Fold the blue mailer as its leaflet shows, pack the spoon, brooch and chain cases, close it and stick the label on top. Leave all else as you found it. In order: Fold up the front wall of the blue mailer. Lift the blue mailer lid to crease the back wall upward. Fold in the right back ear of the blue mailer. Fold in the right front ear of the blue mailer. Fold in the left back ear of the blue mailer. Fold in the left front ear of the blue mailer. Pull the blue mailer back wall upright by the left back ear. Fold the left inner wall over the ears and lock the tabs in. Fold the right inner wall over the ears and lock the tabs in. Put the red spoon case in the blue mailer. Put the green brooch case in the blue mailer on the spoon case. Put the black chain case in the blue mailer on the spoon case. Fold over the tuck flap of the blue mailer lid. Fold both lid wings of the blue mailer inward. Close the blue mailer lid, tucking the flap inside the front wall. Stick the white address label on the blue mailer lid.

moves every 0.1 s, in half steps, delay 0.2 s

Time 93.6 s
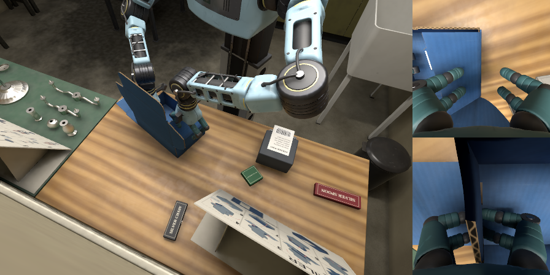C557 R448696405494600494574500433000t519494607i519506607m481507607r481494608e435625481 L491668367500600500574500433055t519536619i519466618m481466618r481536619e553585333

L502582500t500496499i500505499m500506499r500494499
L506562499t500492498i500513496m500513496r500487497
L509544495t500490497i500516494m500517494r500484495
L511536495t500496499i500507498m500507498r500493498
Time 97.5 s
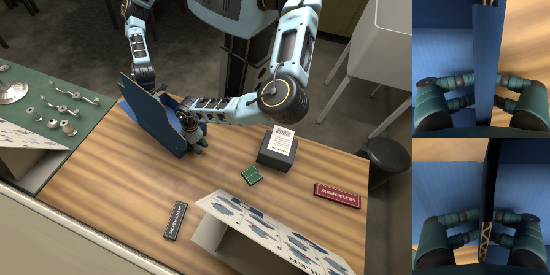C557 R448696405494600494574500433000t519493607i519506607m481507607r481494607e435625481 L492694365500600500574500433005t519512606i519491603m481491603r481511604e549597337

L500518502t500502500m500499500r500499500
L502522502r500500501
L502524502t500499499i500501500m500501501r500498500
Lt500497498i500503499m500503499r500495498
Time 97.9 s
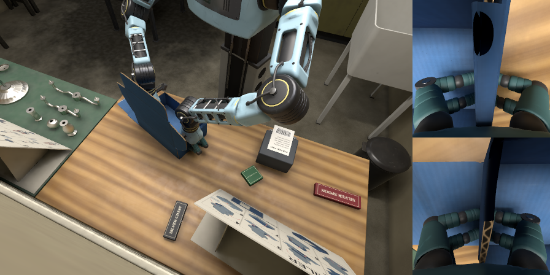C557 R448696405494600494574500433000t519493607i519506607m481507607r481494607e435625481 L492695365500600500574500433008t519514606i519490604m481490603r481512604e549597337

Lt500496497i500504498m500504498r500494497
Lt500493497i500507498m500507497r500490496
Lm500506498r500491497
Lt500496499i500504499m500505499r500493498
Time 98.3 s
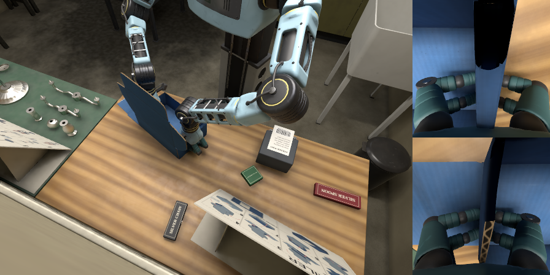C557 R448696405494600494574500433000t519493607i519506607m481507607r481494607e435625481 L492696365500600500574500433006t519513606i519491603m481491604r481512604e549598338

L502522502t500498499i500502500m500503500r500495499
Rt500504497i500493495m500492494r500508494 L502518502t500499500i500499501m500500501r500498500
R500500500t500500499i500500499m500500499r500500499 L500512504t500500501i500498502m500498502r500499501
Rt500498500i500502500m500502500r500498500 L500504504t500501501i500498503r500500502
R500498500t500496500i500504500m500504500r500496500 L497498506i500498502m500498502e492494499
R500496502t500490500i500511500m500510500r500489500 L497494506r500500501
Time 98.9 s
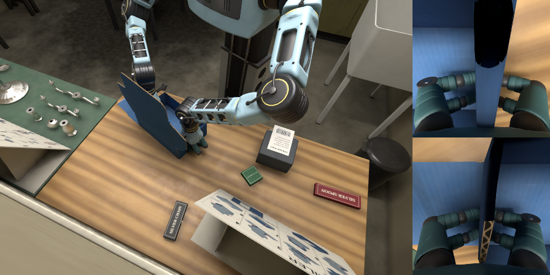C557 R448696405494600494574500433000t519493607i519507608m481507607r481493608e435625481 L492695365500600500574500433006t519512607i519490605m481490605r481512606e549598338

R500494502t500482504i500521504m500521504r500477504
R496474500500500498500t500475511i500525510m500524510r500474510 L497496506r500498500
R489436495504500496500t500482510i500519510m500519510r500481510 Lt500499500
R479402489507500495500t500489507 Lt500496499i500505498m500505498r500494497
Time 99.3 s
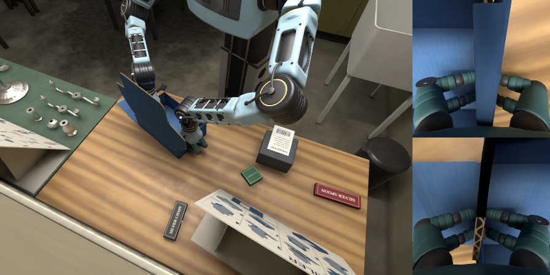C557 R448696405494600494574500433019t519482609i519518609m481517609r481482609e434625481 L492695365500600500574500433009t519514608i519488607m481488607r481513608e548597337

R471384487509500493500t500497502m500505503 Lt500493495i500510493m500510493r500489492
R454392495509500493500 Lt500491493i500514489m500514489r500485488
R428418510507500493500
R406448527
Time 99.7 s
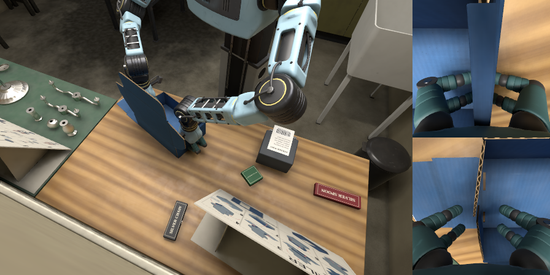C557 R445683404497600496574500433056t519463619i519536618m481536618r481464619e431622480 L491695366500600500574500433005t519511607i519490607m481490607r481511607e548597337

R391474539 Lt500493495i500512491
R390490557
R400498575502500500500
R416500593
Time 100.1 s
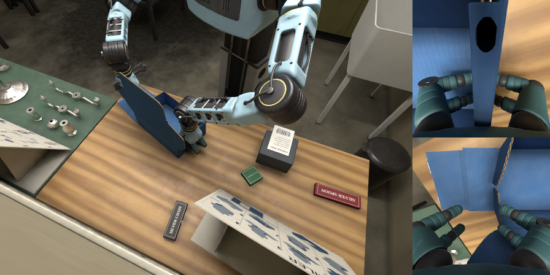C557 R431672407500600499574499433057t519464619i519536619m481536619r481463619e425616483 L491695366500600500574500433003t519510606i519491606m481491607r481510607e548597337

R431500605
R442504614 L504498500503500506500
R452506619 L504498500511500513500
R457522612 L504498498519500522500
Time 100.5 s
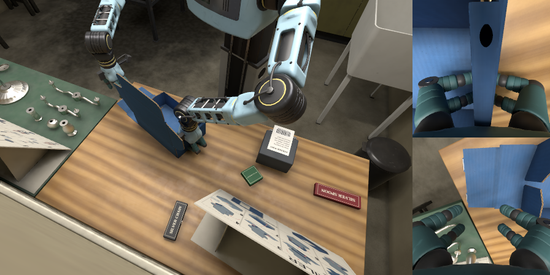C557 R416672420500600500574500433057t519464619i519536619m481537619r481463619e422609497 L491695366500600500574500433003t519510606i519491606m481491607r481510607e548597337

R463548594 L506500497525500527500
R468578569 L506500497528500532500
R472602545 L506500497528500534500
R487596521 L504498496523500529500
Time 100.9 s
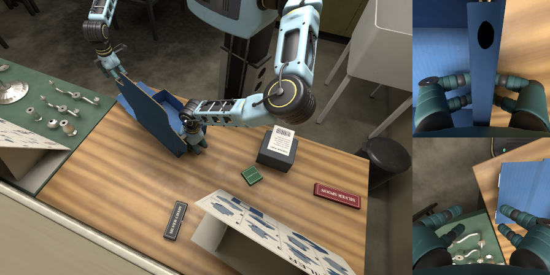C557 R408675439500600500574500433057t519464619i519536619m481537619r481463619e422598511 L491695366491599509574513433003t519511606i519491606m481491607r481510607e554596336

R513564495
R533528476 L502498500507500509500
R545506463
R542480465 L502500500498500498500
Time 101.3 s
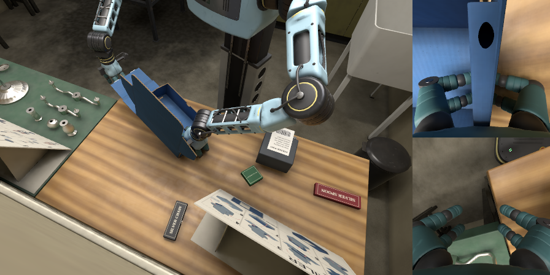C557 R405690444500600500574500433057t519464619i519536619m481537619r481463619e424603511 L492694366476595522570532436003t519511606i519491606m481491607r481510607e563596335

R536442470 L502500500491500491500
R527426479 L500500502486500484500
R520440484 L500498504480500480500
R520468484 L500498504479500475500
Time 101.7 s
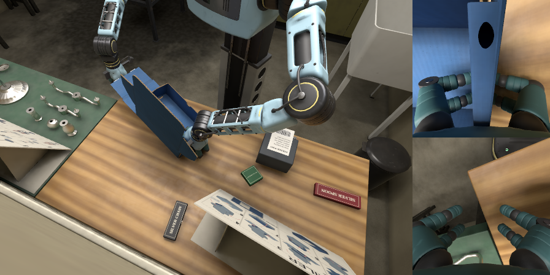C557 R412688438500600500574500433057t519464619i519536619m481537619r481463619e424605508 L492695366476595521570532436003t519511606i519491606m481491607r481510607e563596335

R527486479 L500500504475500473500
R534490472 L498500504477500473500
R540486467 L498500502479500477500e441500509
R549478460 L498498502484500484500
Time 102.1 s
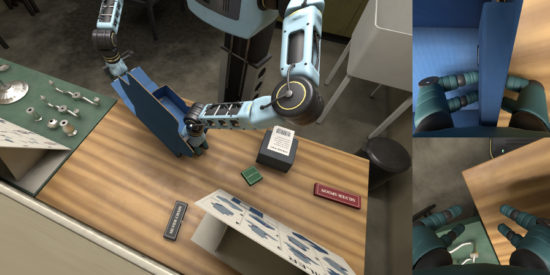C557 R415681435500600500574500433057t519464619i519536619m481537619r481463619e424604508 L492695366489599511573515434003t519511607i519491606m481491606r481510607e556597336

R556470456
R556458452 L500498502491500491500
R556448454 L500500504488500486500
R545450463 L500502504484500484500i500510492m500511492r500486487
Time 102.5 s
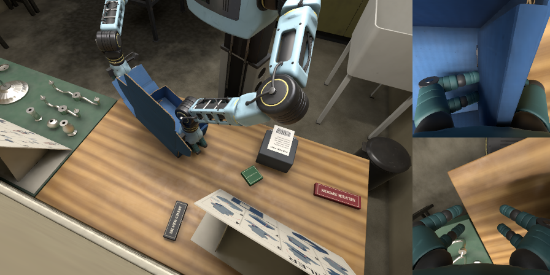C557 R422678429500600500574500433056t519464619i519536619m481536619r481463619e424608504 L491695366499600501574501433003t519511607i519492606m481491606r481511608e549597337

R529466477i500501500 L500502504488500486500
Rm500501500
hold
R502498500 L502500500
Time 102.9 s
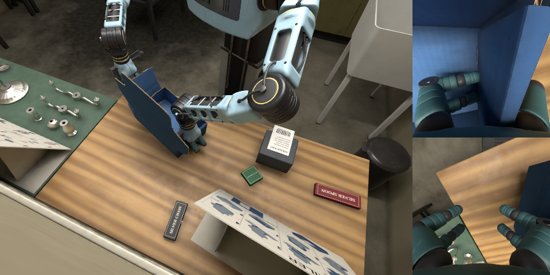C557 R429670422500600500574500433056t519464619i519536619m481536619r481463619e424610498 L491695366506600494574492433004t519511607i519492605m481491606r481511608e544597339

Rm500502501
R504496498
R520480484
R538466468 Lt500491493i500510493m500510493r500486486
R556460452
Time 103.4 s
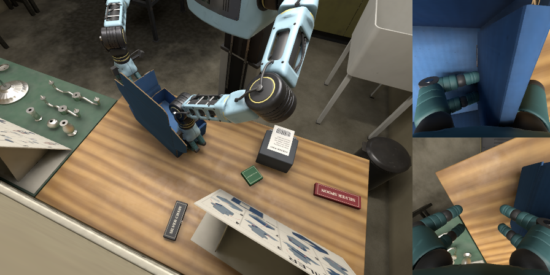C557 R430670422500600500574500433057t519464619i519536619m481537619r481463619e424611498 L491695366507599493574490433004t519511607i519492605m481491606r481511608e543598339

R565468445m500500499
R569484442m500499499
R569500442
R565520443
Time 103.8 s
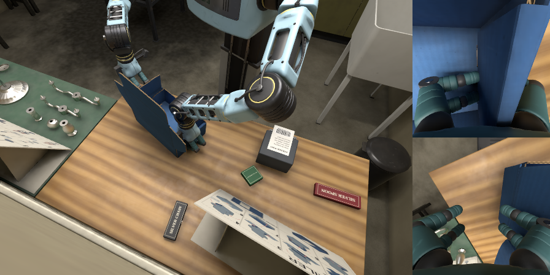C557 R437664415500600500574500433057t519464619i519537619m481538620r481463619e424614491 L491695366507599493574490433003t519511607i519492606m481491606r481511608e543598339

R560540449
R549562461
R533576474
R518586488i500503501m500503501
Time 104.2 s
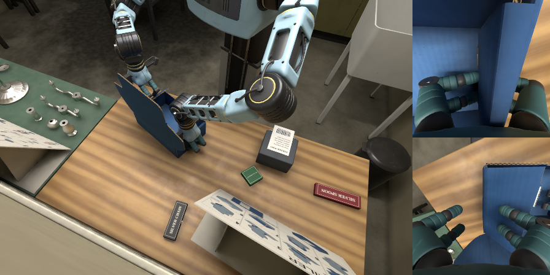C557 R447667406500600500574500432055t519464619i519535618m481534618r481463619e428619479 L492695366507599493574490433003t519511607i519492606m481491606r481510607e543598339

R508588497t500503498i500500499m500501500r500502499
R500578504t500504499i500494499m500494499r500507499
R497560506t500509498i500485496m500486496r500514497
R495546507t500511496i500481493m500481493r500518493
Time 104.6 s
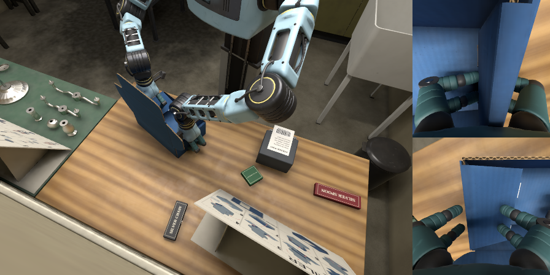C557 R451680402500600501574500433056t519464619i519536619m481536618r481464619e433623476 L492695366508599493574490433003t519511607i519492606m481491606r481510607e543598339

R493536509t500505498i500491497m500491497r500509497
R495528507t500504497i500494496m500494496r500509495
R497522506t500507494i500493492m500493492r500512490
R498516504t500509491i500492491m500492491r500511489
